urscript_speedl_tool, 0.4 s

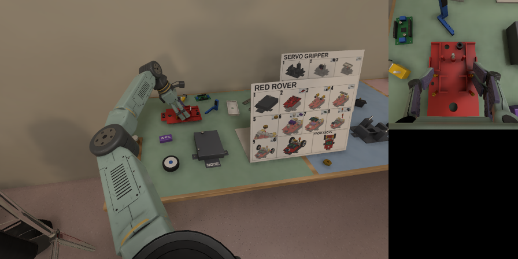R -53 531 667, 49 87 9, 16 0 -99, 82. Base. Head -8 45. Camera 570, 0 71 71, 100 0 0

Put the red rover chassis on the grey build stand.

speedl(in_tool([0.034, 0.000, -0.058, 0.00, 0.00, 0.00]), a=5)
rq_move(106)
set_base([0.000, 0.000, 0.000])
set_head([0.00, 0.00])
